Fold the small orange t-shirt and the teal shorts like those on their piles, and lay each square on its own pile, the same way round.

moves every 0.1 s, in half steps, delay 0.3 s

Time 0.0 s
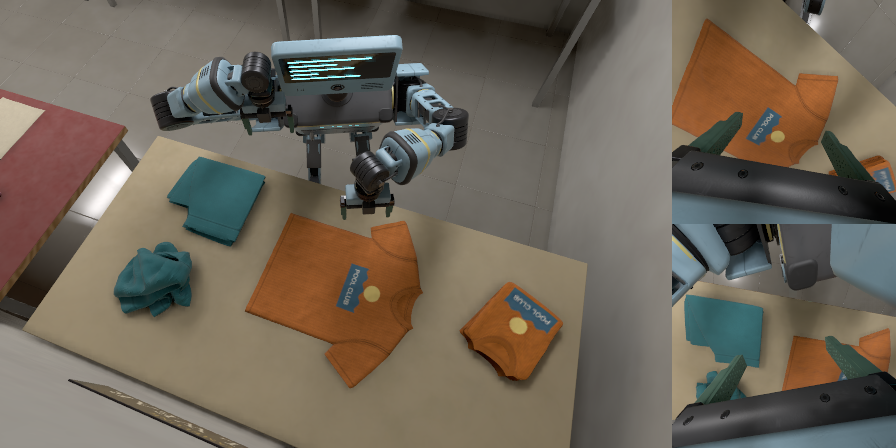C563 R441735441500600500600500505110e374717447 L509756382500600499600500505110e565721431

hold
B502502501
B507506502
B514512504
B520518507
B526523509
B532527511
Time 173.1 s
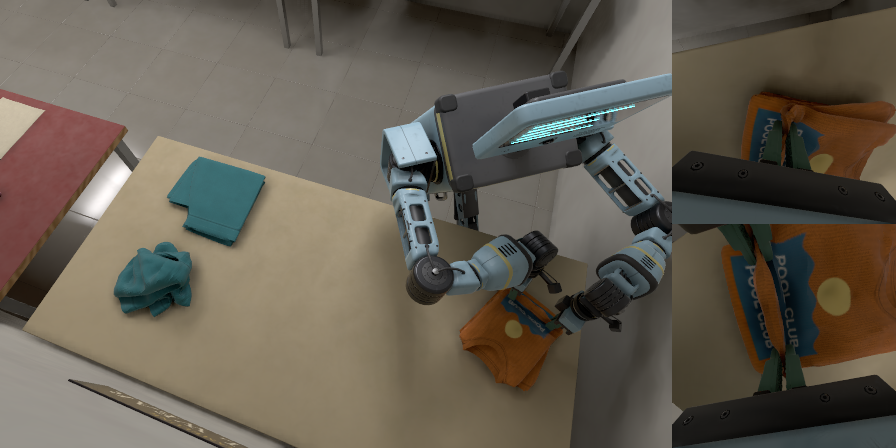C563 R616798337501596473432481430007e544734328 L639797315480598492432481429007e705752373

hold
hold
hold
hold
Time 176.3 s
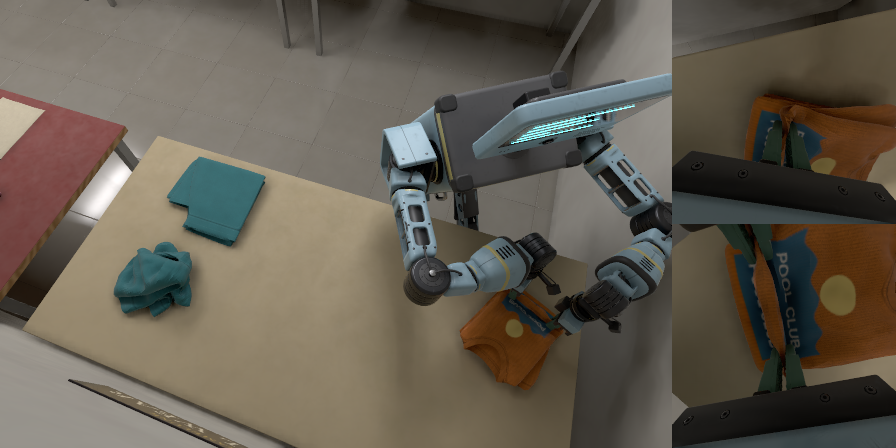C563 R617799338504597477431486429007e542736327 L640798316484599496431486429008e704751372

hold
hold
hold
hold
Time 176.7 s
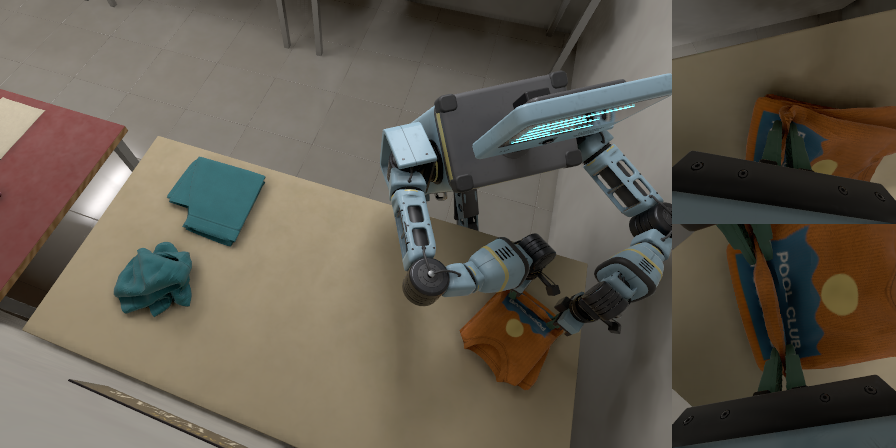C563 R618799338505597478431488429007e542737327 L640799316485599497431488429008e703751371

hold
R504502504504500498504 L504504506502500496503
R508502508506500494515 L508502508506500494514
R508500510506500494500 L508502510508500494500
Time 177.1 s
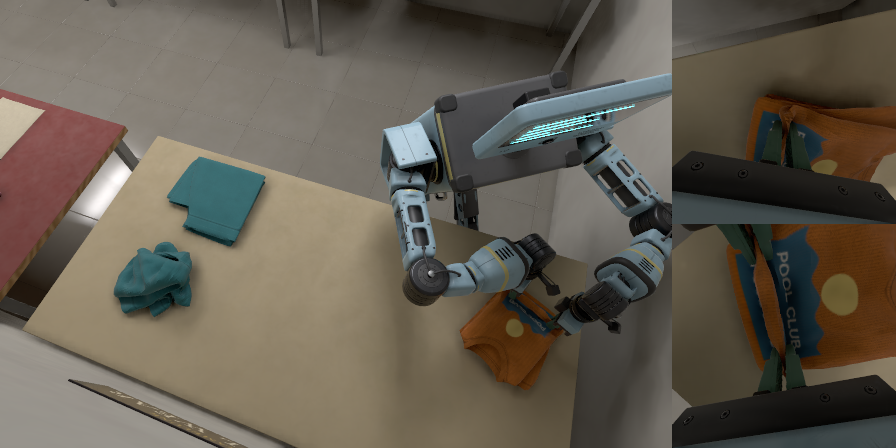C563 R618799338505597478431487429007e542737327 L640799316485599497431488429008e703751371

R506498506506500494511 L506498508506500494511
R506498506506500494500 L506498508506498494500
R506498508506500494511 L506498508506498494511
R508498508506500494500 L506498508506500494500
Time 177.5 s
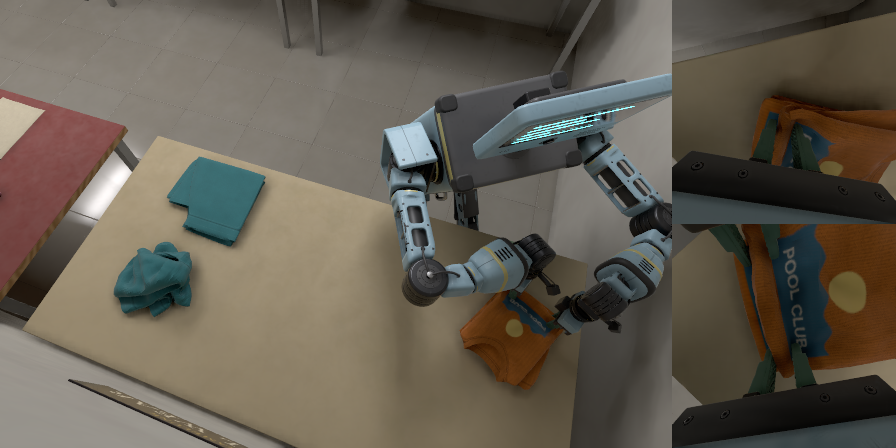C563 R619799339508598481431492428028e541738327 L641799318489599501430493429028e703751371

R506500506506500494500 L506498506506500494500
R504500504 L504500504
hold
hold
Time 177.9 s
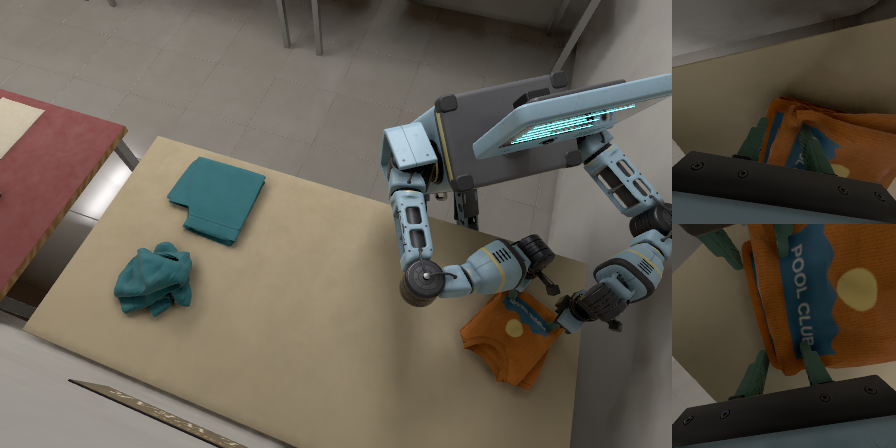C563 R621798341513598486430499428044e540739327 L643799319493600505431499428044e702750370

hold
hold
hold
hold
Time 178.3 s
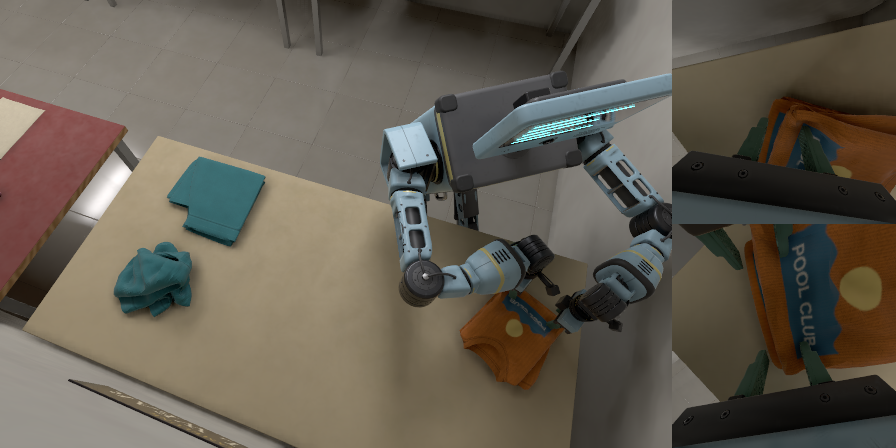C563 R621798341514598487430500428044e540740327 L643799320494600506431501428044e701749370

hold
R500502500 L500502500
R500504500 L500504500500502502500
R504504504 L502504502
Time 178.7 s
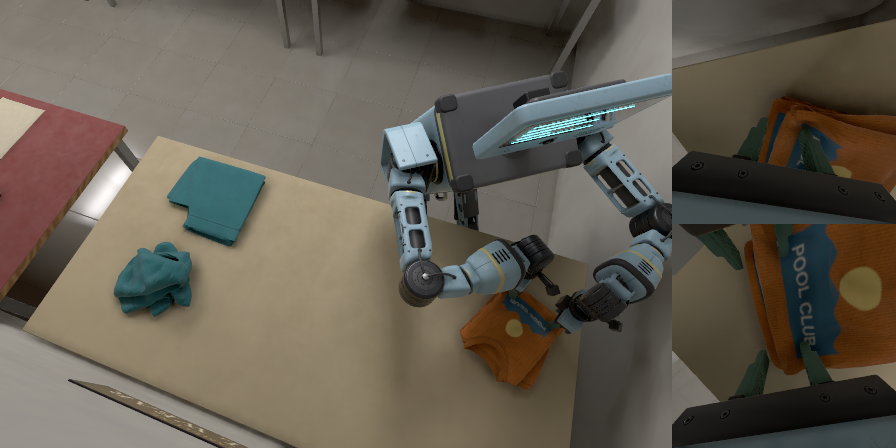C563 R621798341514598487430500428044e540740327 L643799320494600506431501428044e701749370

R506502506 L506502506
R506502508 L508500508
R508500508e508494500 L508500508
R508500508 L508500508
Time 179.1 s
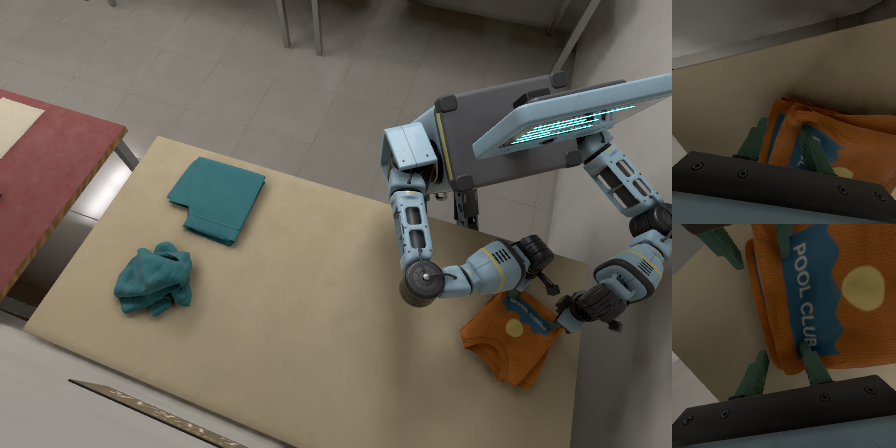C563 R621799342514598487430500428044e540740327 L643799320493600506430500429044e702750370

R506500506 L506500508
R504502504 L504500506
R504500504
R502500502 L502500502
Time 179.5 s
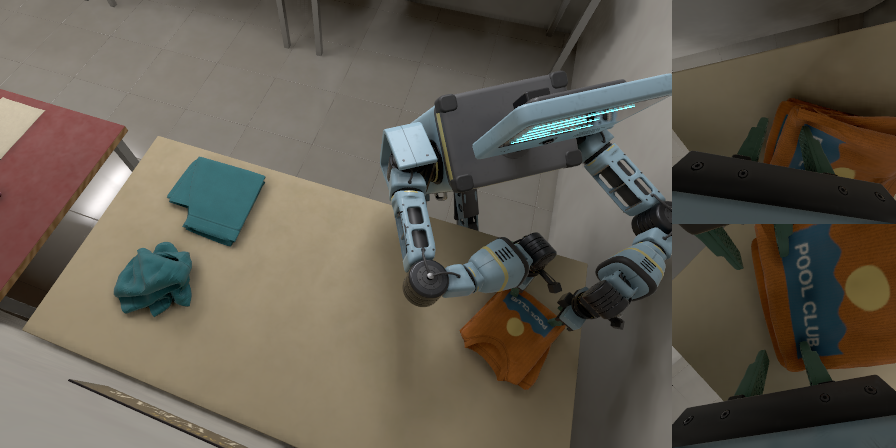C563 R623799343514598487430500428044e542739327 L645799322493600506430500428044e704750372

hold
hold
hold
hold
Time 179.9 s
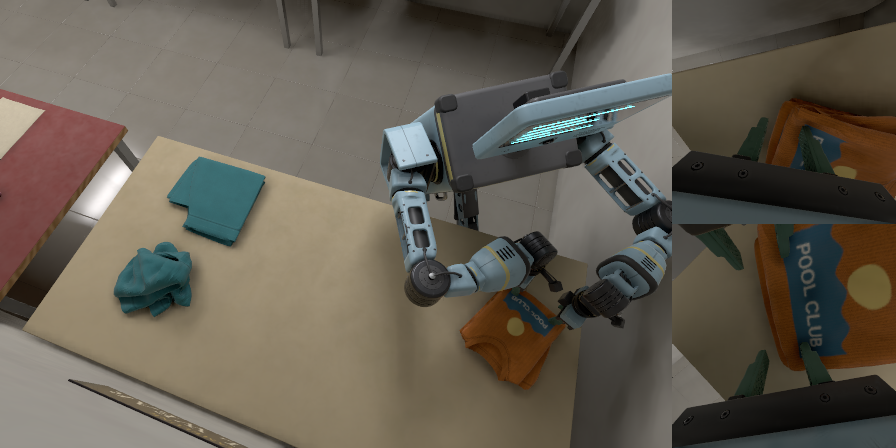C563 R624799344514598487430500428044e543739327 L646799322493600506430500429044e705750372

hold
hold
hold
hold
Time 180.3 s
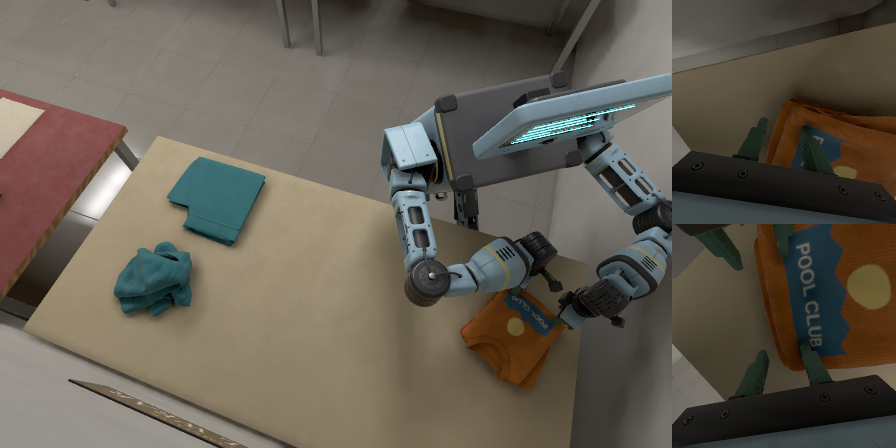C563 R623799344514598487430500428044e543739327 L646799323493600506430500429044e705750372

hold
hold
hold
hold
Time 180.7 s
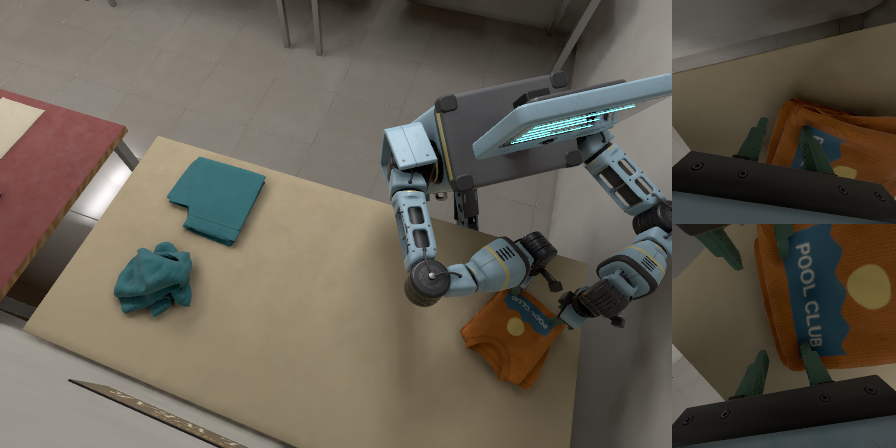C563 R623799344514598487430500428044e543739327 L646799322493600506430500429044e705750372

hold
hold
hold
hold
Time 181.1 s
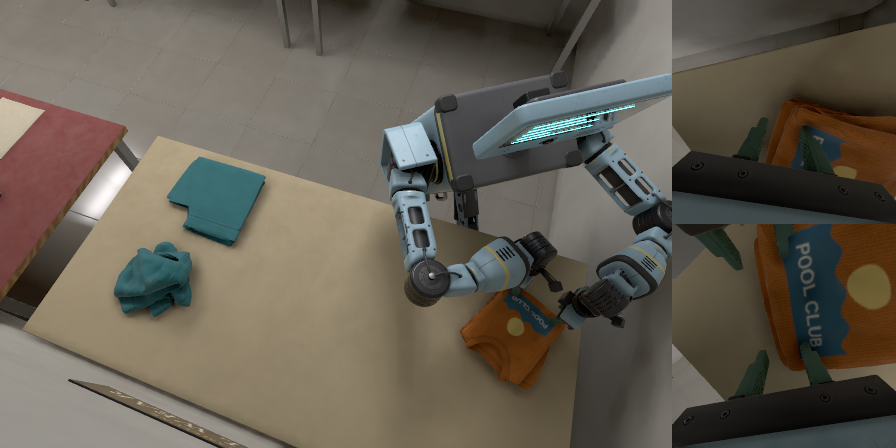C563 R623799344514598487430500428044e543739327 L646799322493600506430500429044e705750372

hold
hold
R500502502502498500500 L502502500500500498500
R502504504504498498500 L504504500502500496500
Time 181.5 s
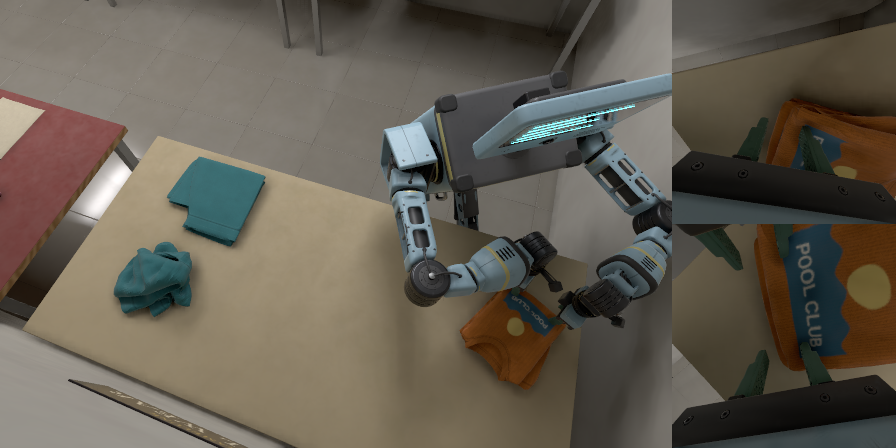C563 R623799344514598487430500428044e543739327 L646799322493600506430500429044e705750372

R504502504 L506504504
R506502504 L506502506
R506500506 L508500508
R506500508502500498500 L508500508
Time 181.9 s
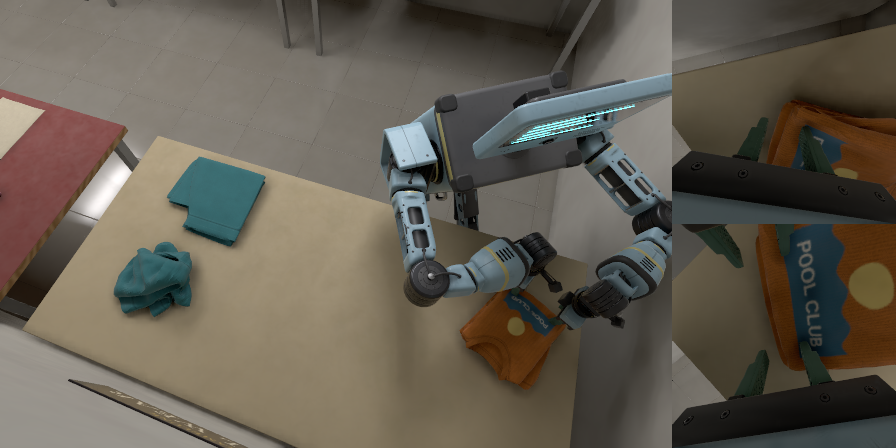C563 R624799344515598488431502428044e543740327 L646799323495600507430502429044e704750372

R506500508 L506502508502498498500
R506502506 L506502508
R506502506 L508500508
R506502506 L508500508
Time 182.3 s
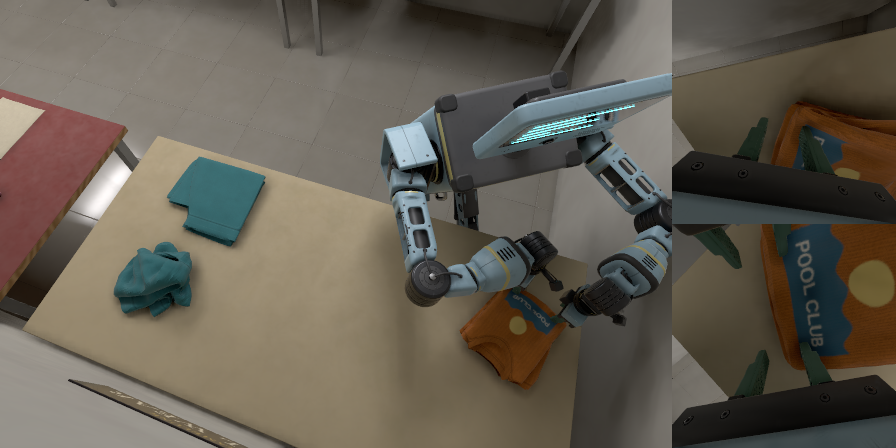C563 R625799346515598489431503428044e544740327 L648800324495600507430502428044e706750373

R504500504
R502500502 L502500502e502492500
hold
hold
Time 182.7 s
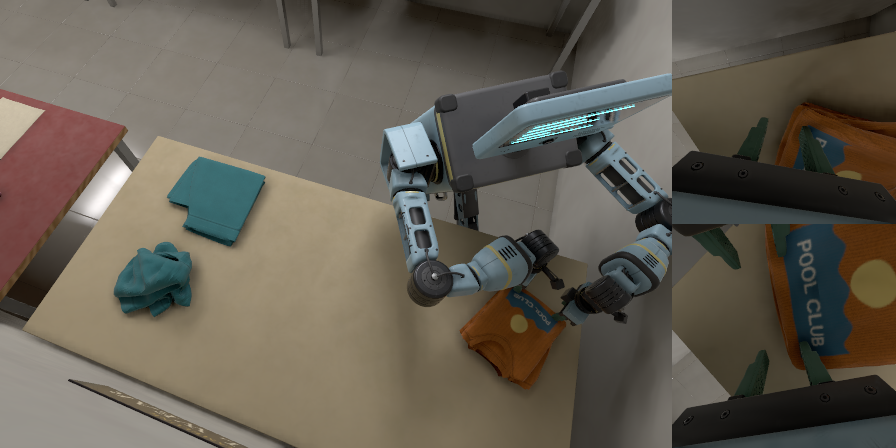C563 R626800347516598489431503428044e545740328 L649800326496600508431503428044e707750374

hold
R502490500502502498500 L500490500
R502478500 L500478500502502500500
R500466500 L498464498
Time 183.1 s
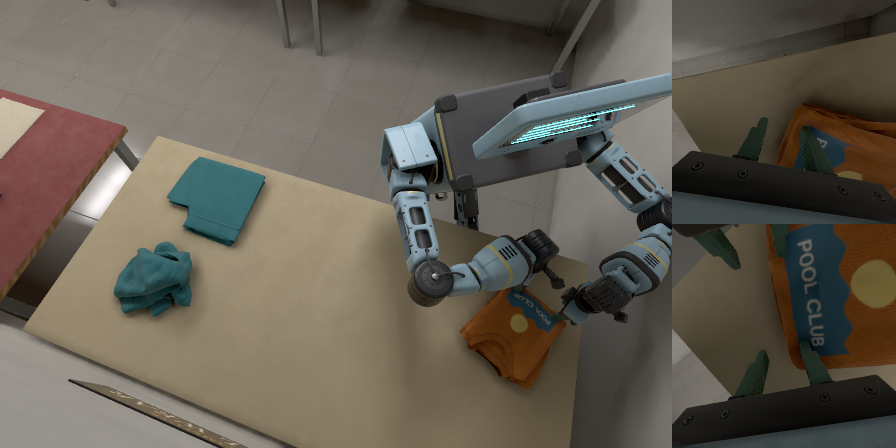C563 R626799347516598489431503428044e545740328 L649800326496600508431503428044e708749374

R498458500 L494456496
R496452496 L492454492
R492454492498500502500 L490454490498500500500
R488456486 L486456486
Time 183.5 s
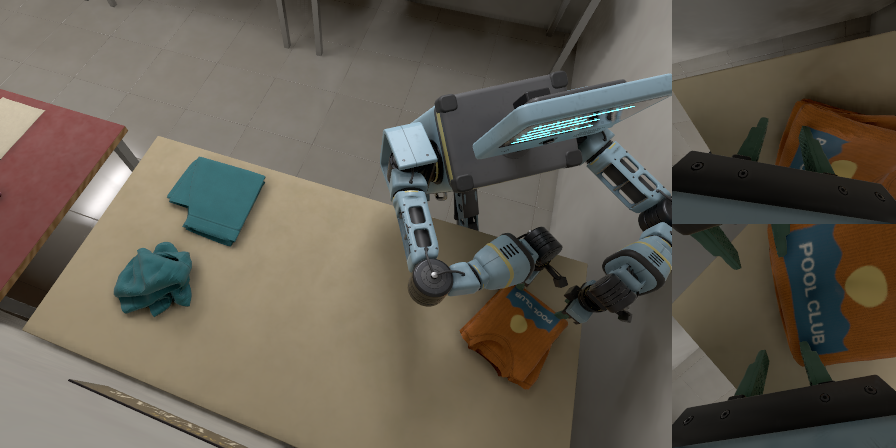C563 R626794347516598490430504428044e545738328 L649794326496600509430503429044e707747374

R484458484 L484456484498500502500
R482458480498500502500e478470500 L482458482
R482460480 L482460482e478476486
R484462482 L484464482498500502500e480474488
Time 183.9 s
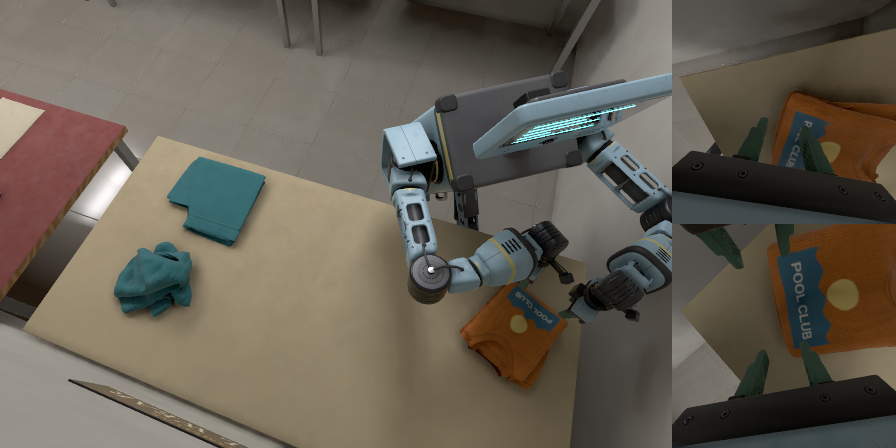C563 R624784345516598489430503428044e543733328 L646784323496600508430503429044e705742371

R484466484 L486466484e480476488
R488478488500500502500 L490480488e486480492
R492484492 L492484492e492478496
L496492496
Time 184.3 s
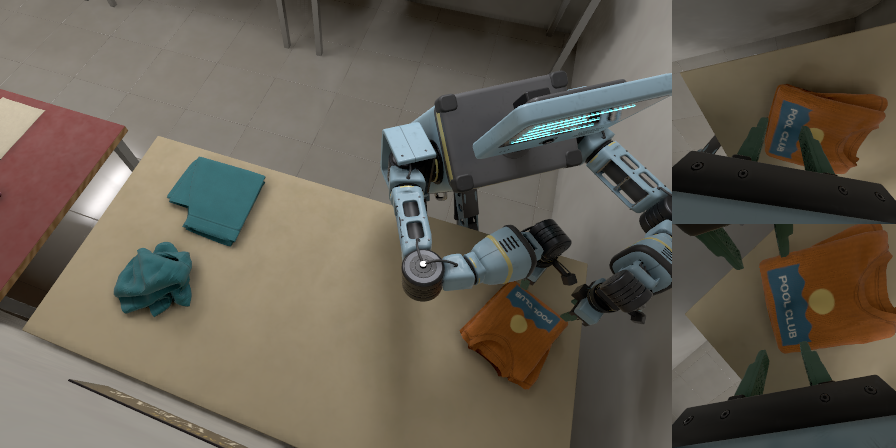C563 R620775341515598488430502429044e539727328 L642775319494600507430501428044e700737368

hold
hold
hold
L500502492498500502500
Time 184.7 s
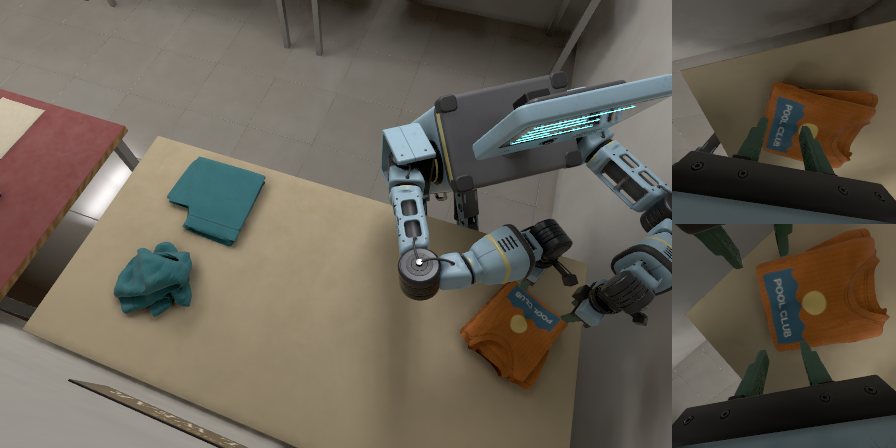C563 R619772339514598488430501429044e537725328 L641772318494600506430500428044e698733367

L500504480496500502494
L499506470496500502500
R500500498 L497506462494500504497
L495508458492500506500
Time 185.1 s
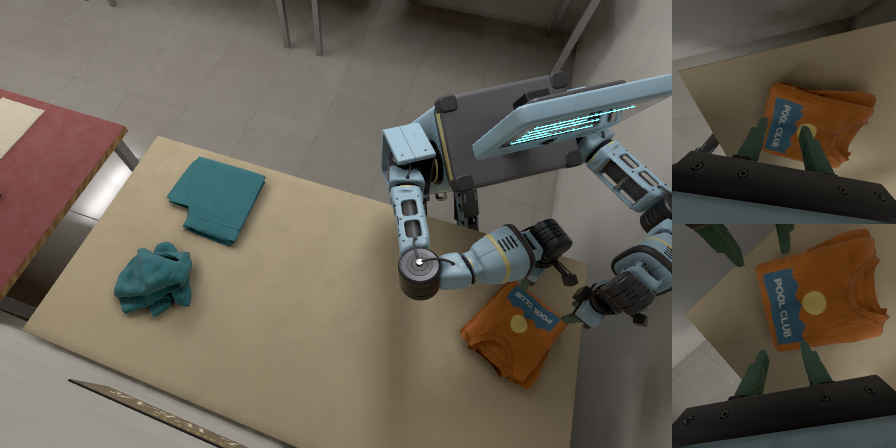C563 R619772339514598488430501429044e537725328 L641772317493600506430500428044e698734367

L497508458492500504496
L495508460492500504500
L495508460492498506495
L495510458492498506500
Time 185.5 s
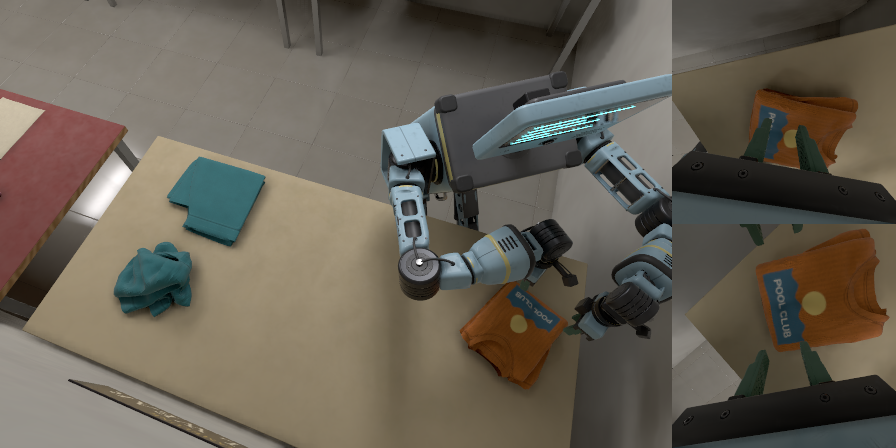C563 R619772339514598488430501429044e537725328 L641774309491600502430494429035e695735366

L495512458492500504495
L495512460490500506500
L493512460490500506494
L493512460490500506500
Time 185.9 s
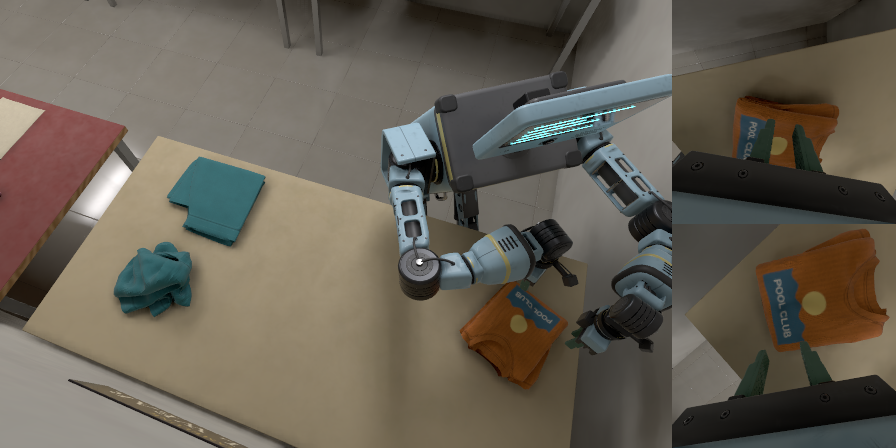C563 R619772339514598488430501429044e537725328 L639776299486599495431487429021e691736364

L491514462488500506495e488506496
L491518462488498508500e490506496
L491520462488498508500
L487522466490500506500
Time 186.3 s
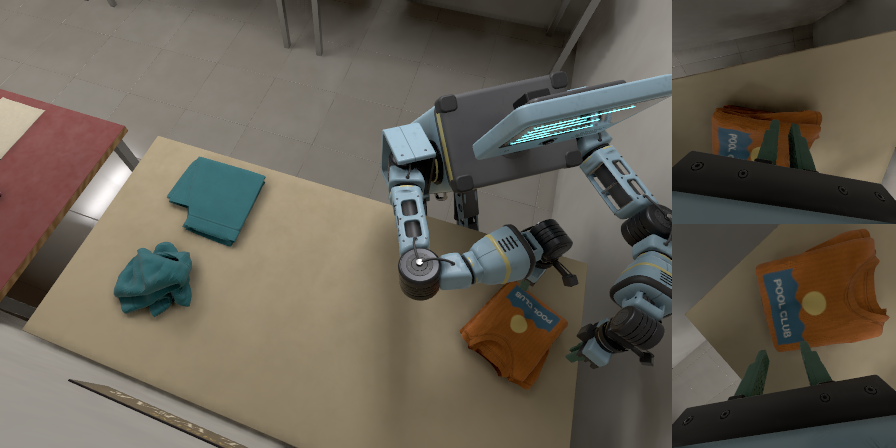C563 R619772339514598488430501429044e537725328 L638779290482598488432479430010e687738362

L485520468492500506500
L485524470494500506500
L484526472494500506503
L484526474492500506503
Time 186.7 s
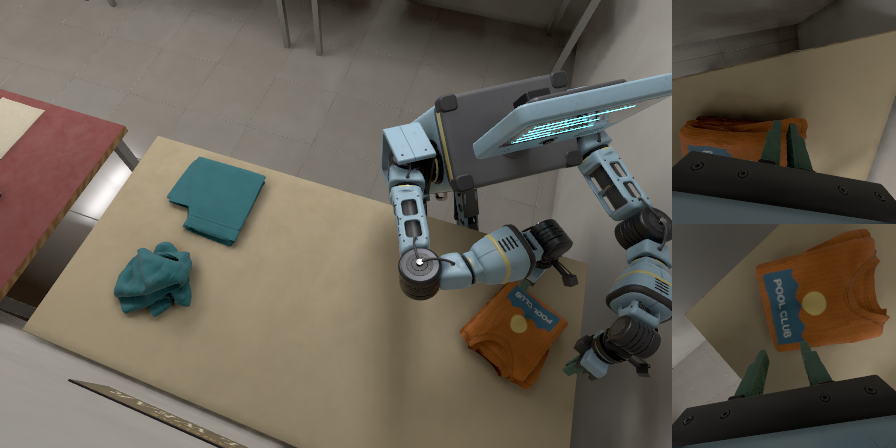C563 R619772339514598488430501429044e537725328 L636783282477595481433470432009e684740361

L482526474492500506489
L484530476492500508500
L484532480492500508500
L488536488494498506500
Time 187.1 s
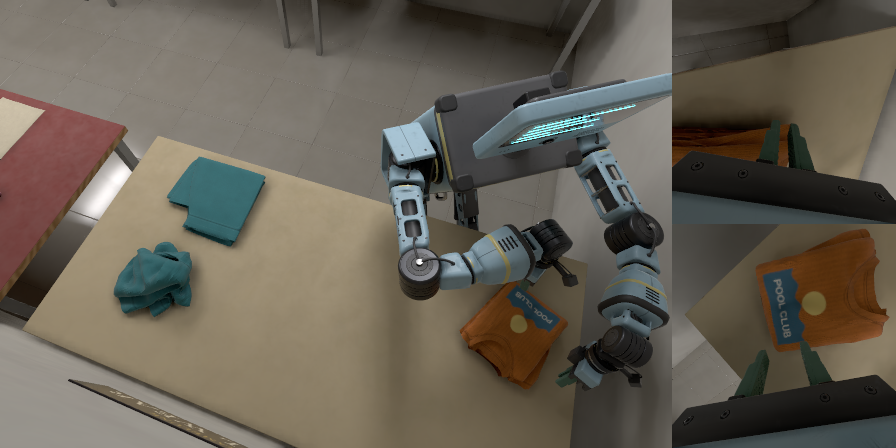C563 R619772339514598488430501429044e537725328 L632789276472593476435463434006e678743360

L488536494496498504500
L488534500498500502500
L488530504
L480520514
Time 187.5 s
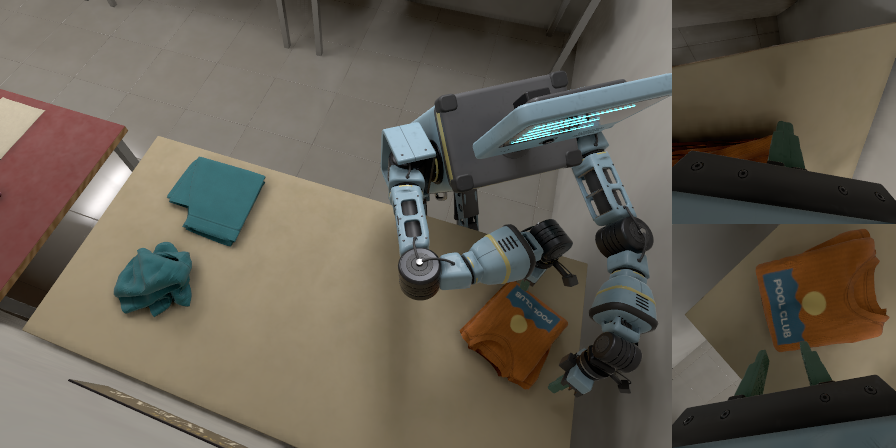C563 R619772339514598488430501429044e537725328 L629795273468590472437458435000e675748360

L474508522
L472500528e522500504
L476498526
L488494512
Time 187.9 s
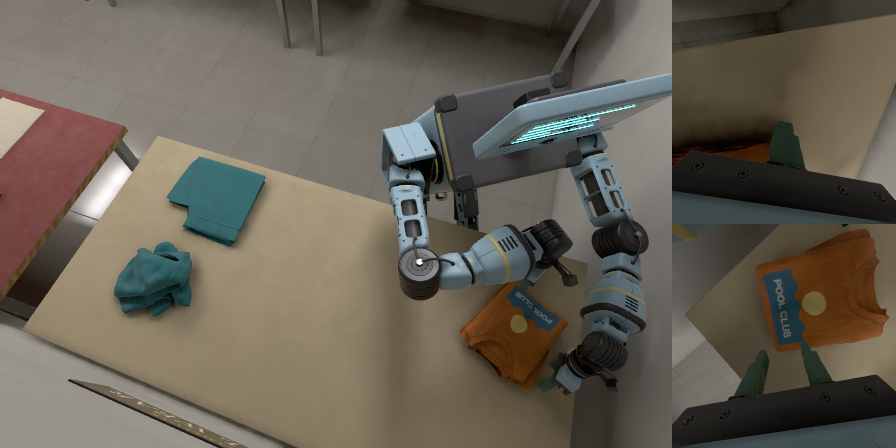C563 R619772339514598488430501429044e537725328 L626802274467590471437456435000e675752360

L502490500
L514484498502500498500
L522474502504500496500
L518468510504500496500
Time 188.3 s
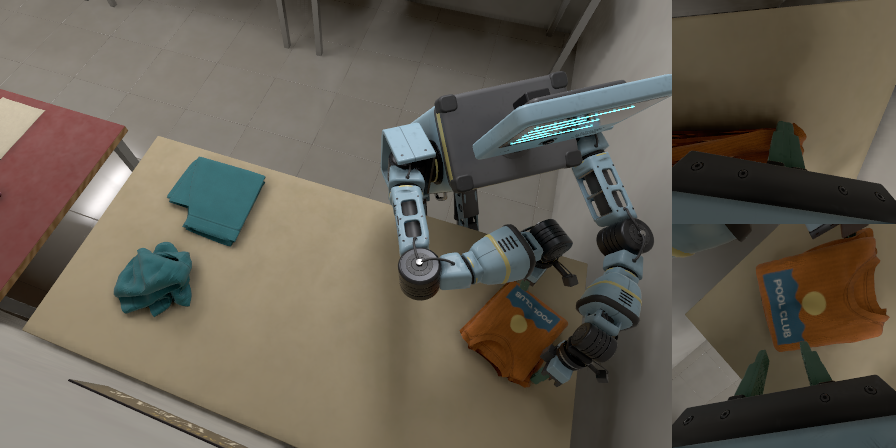C563 R619772339514598488430501429044e537725328 L621801279467590471437456436000e679752361

L512466516504500496500
L510464516504500496500
L510464516504500498500
L510464518504500498500
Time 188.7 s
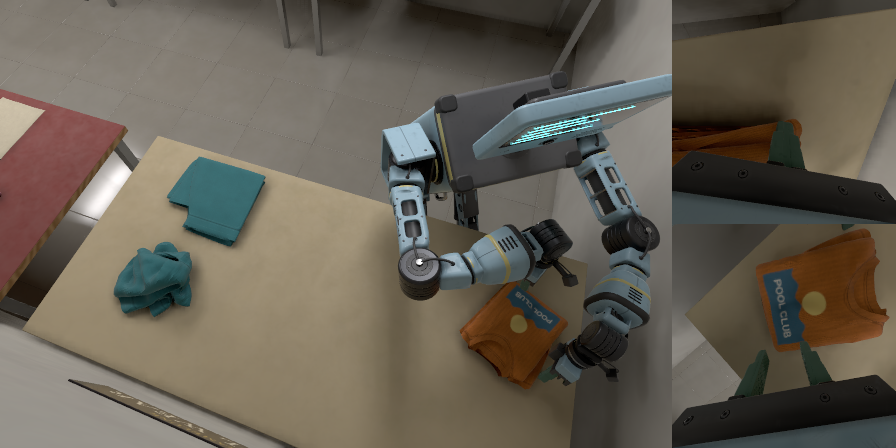C563 R619772339514598488430501429044e537725328 L625795280469591473436459435000e680749361

L510466518
L510466518502500496500
L508466518
L506468516502502498500
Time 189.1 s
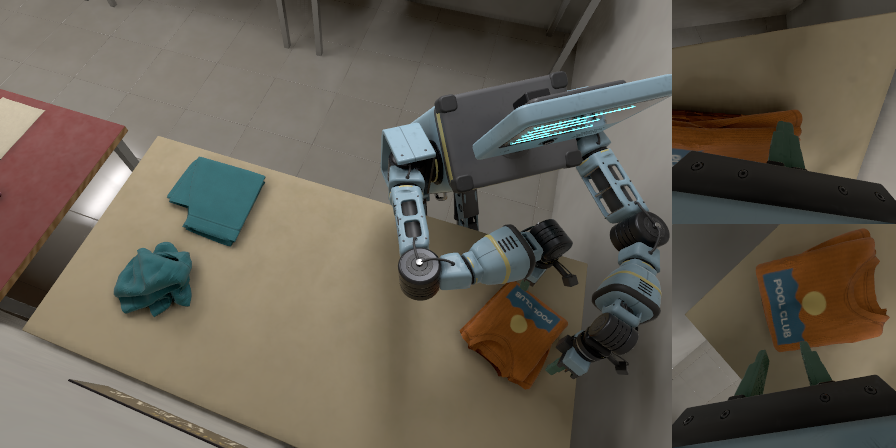C563 R619772339514598488430501429044e537725328 L627788283471593475436462433000e684745362

L508472514504502498500
L506478512
L504486508
hold
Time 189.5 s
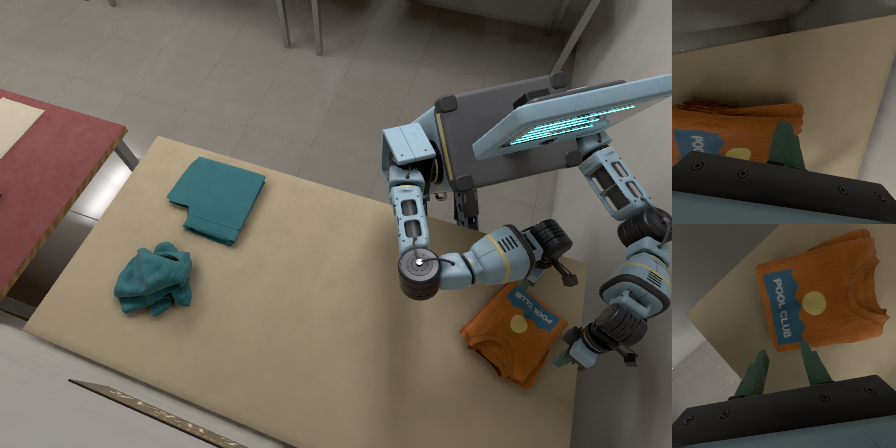C563 R619772339514598488430501429044e537725328 L629780287473594477434465433000e687742362

hold
hold
B500499499
B499497496
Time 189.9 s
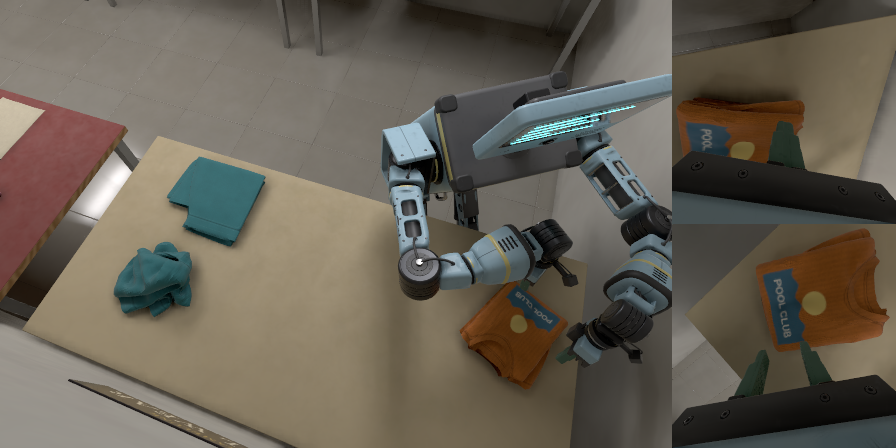C563 R619772339514598488430501429044e537725328 L630777289473594478434466433000e688740363

B497493493
B495489489
B494485484
B493482480
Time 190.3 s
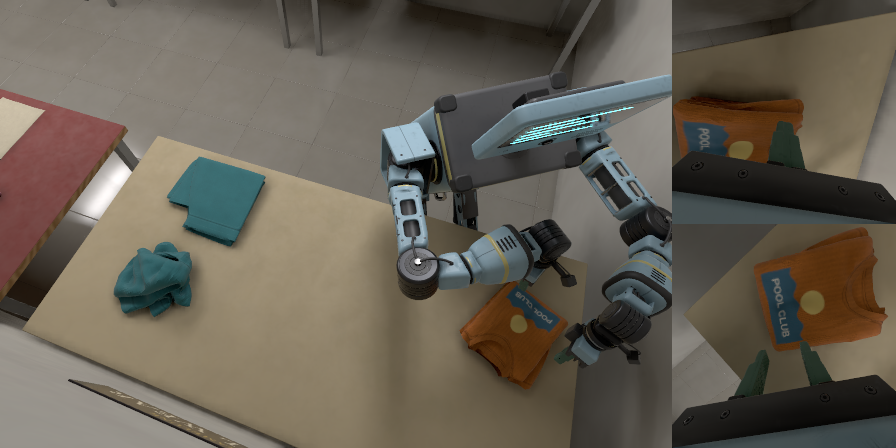C563 R618772339514598488430501429044e536725328 L629777288473594478434466433000e687740362

B492478477
B490475475
B489473472
B488471469
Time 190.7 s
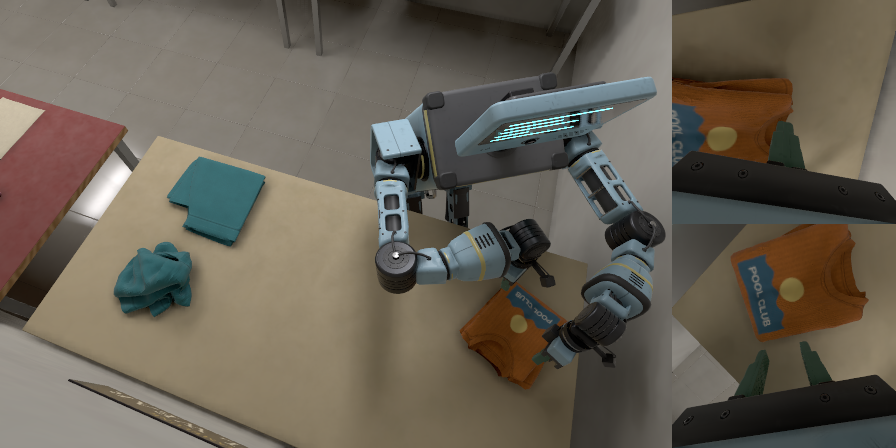C563 R604772339513598487426501433044e524725332 L612777288472594480430466437000e677740359

B487468466
B486467464
B485465462
B485464461
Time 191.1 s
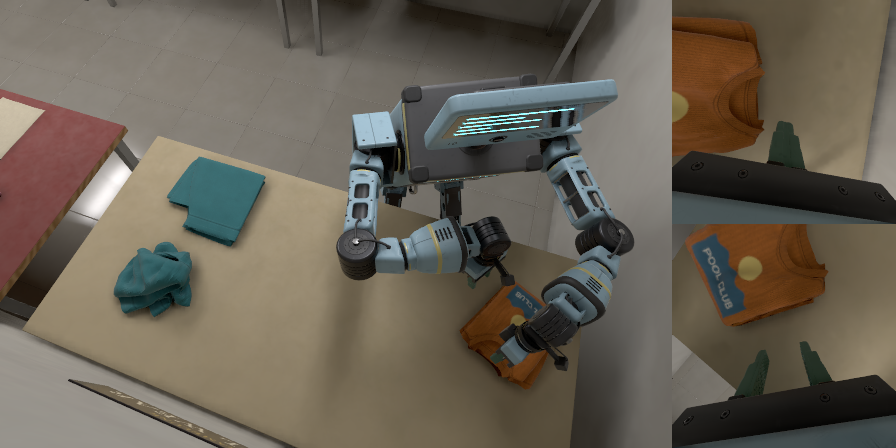C563 R582772341512598486420501440044e502725341 L585777289470594482425466444000e656740354

B485463461
B484463461
B484463461
B485463460
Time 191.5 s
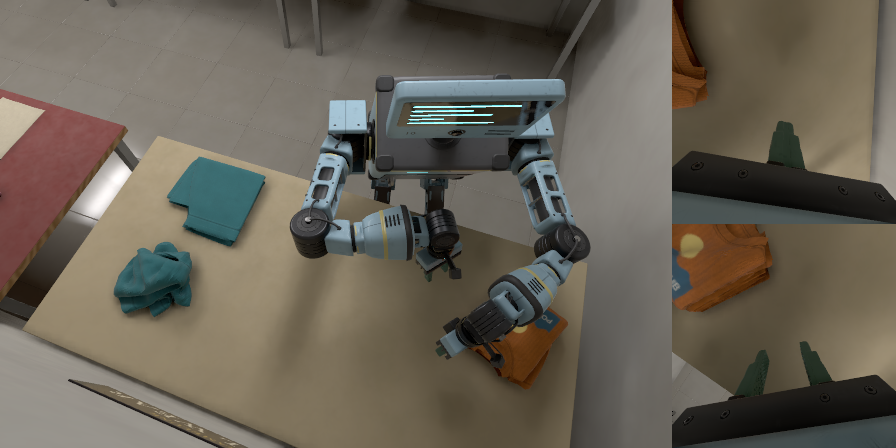C563 R553772346510598484414501450044e474725355 L550777294469594486419466453000e629740350

B485463461
R500500500 B485465463
B486466464
B487468466
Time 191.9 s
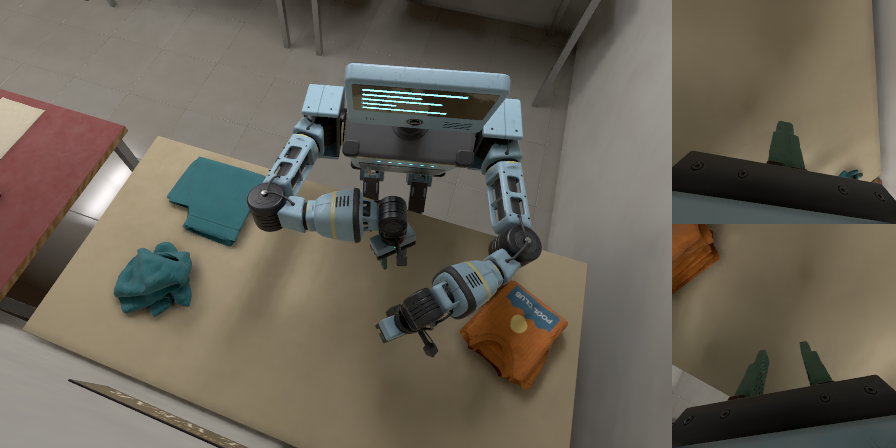C563 R524772355508598483408501461044e447725373 L514777304467594490414466463000e600740350

B488470468
B489473471
B490476474
B491478477
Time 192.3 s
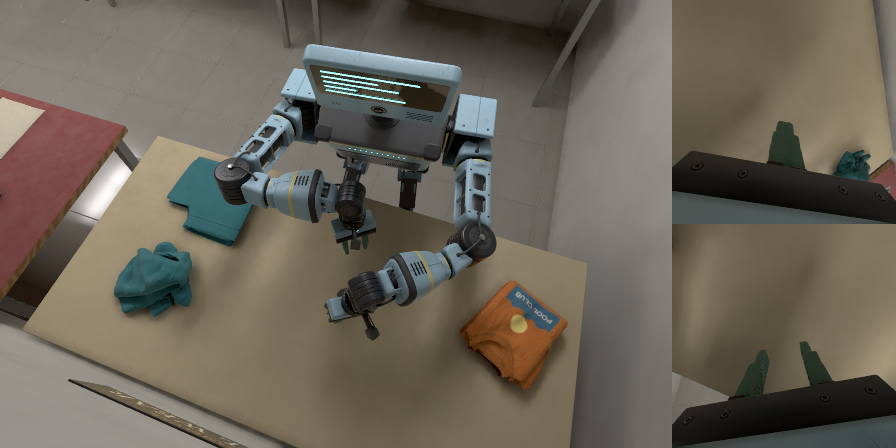C563 R498772366507598482404501471044e424725393 L484777316466594493410466473000e573740353

B493481480
B494485484
B495489488
B497492492
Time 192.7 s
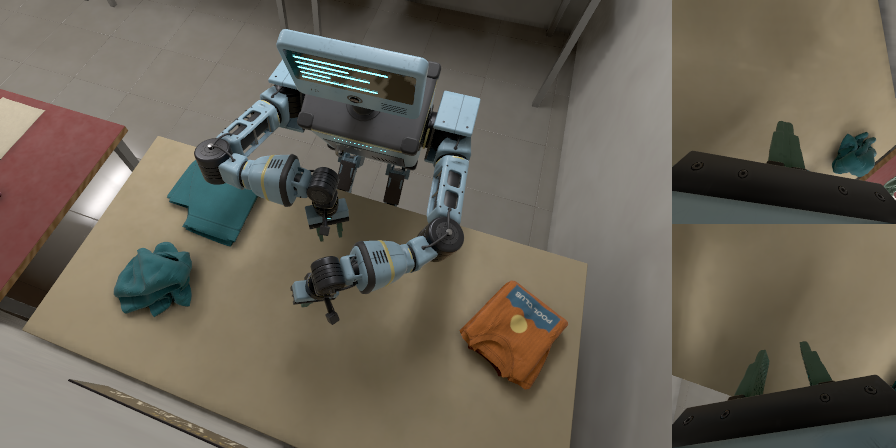C563 R483772374505598482403501478044e408725409 L465777326466594496408466479000e554740357

B499496496
B500498498
B501497498
B503493496
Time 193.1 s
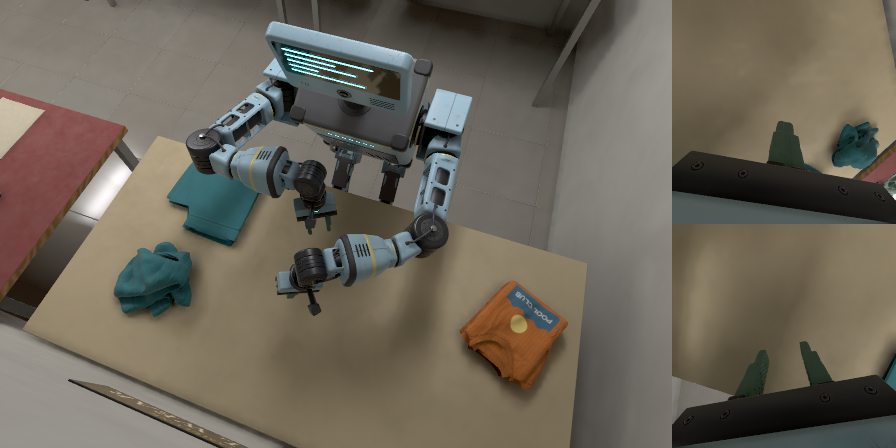C563 R475772380505598482402501482044e401725417 L454777332466594497408466483000e545740359

B505488493
B506484490
B507481488
B508478487
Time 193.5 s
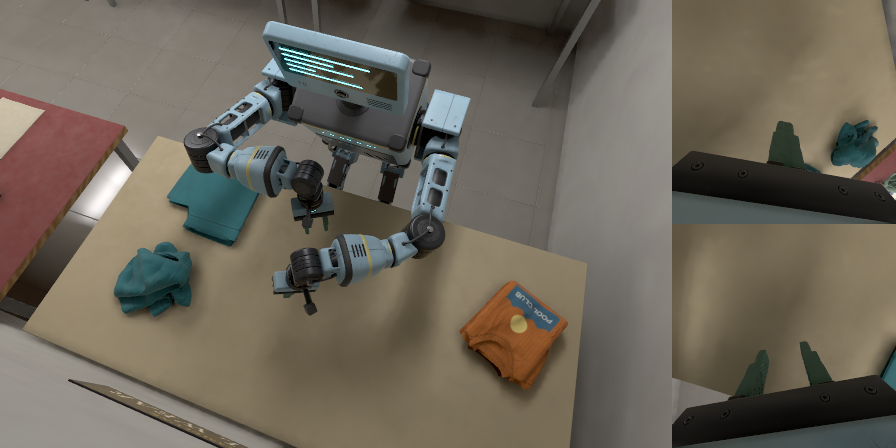C563 R472772380504598482402501482044e399725418 L451777332465594497408465484000e542740359

B509475485
B510472483
B511470481
B512468480
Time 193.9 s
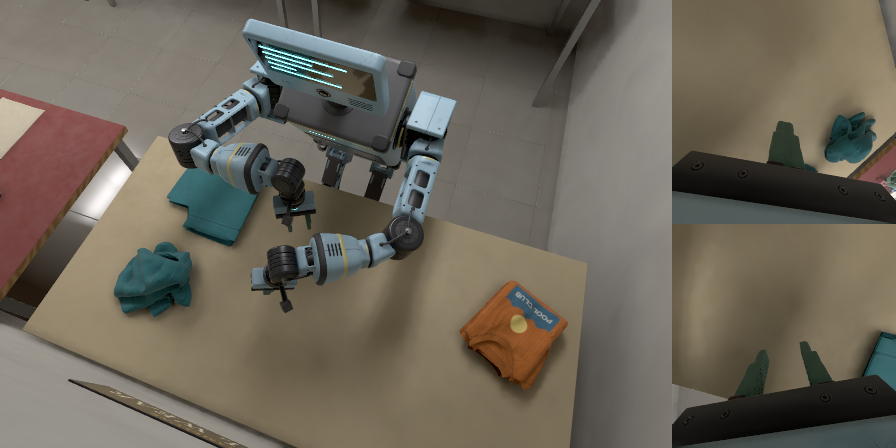C563 R460772381504598482401501486044e388725422 L438777334465594499407465487000e529740358

B512466479
B513464478
B513463477
B513462477
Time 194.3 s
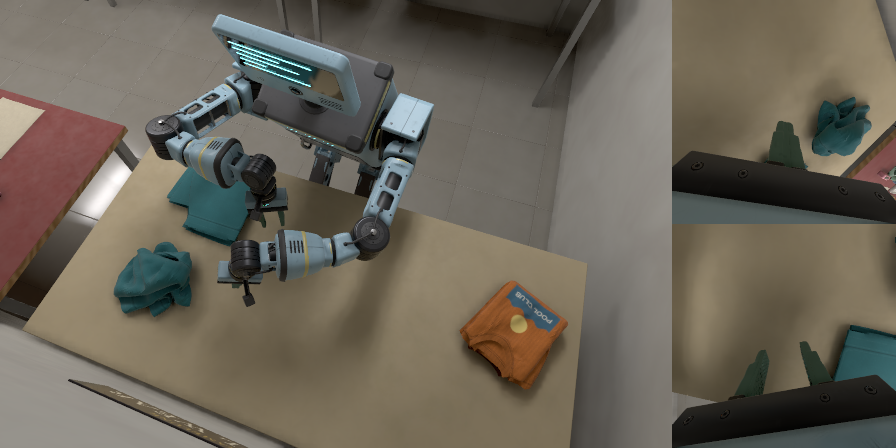C563 R438772385502598481400501492044e371725430 L413777340465594501406466493000e508740358

B514462477
B514462477
B514463477
B513463477
